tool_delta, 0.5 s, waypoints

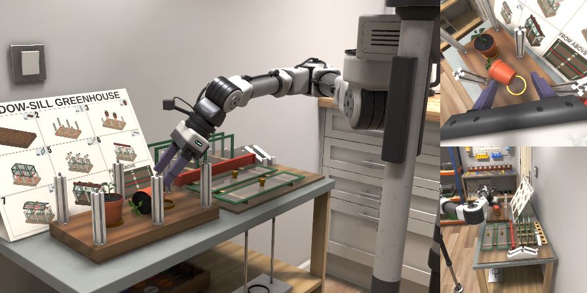R -125 335 1069, -60 78 -15, -31 -6 95, 72. Base. Camera 446, 0 25 97, 100 -1 0

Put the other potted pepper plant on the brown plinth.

R550477491535477444500 B500500500
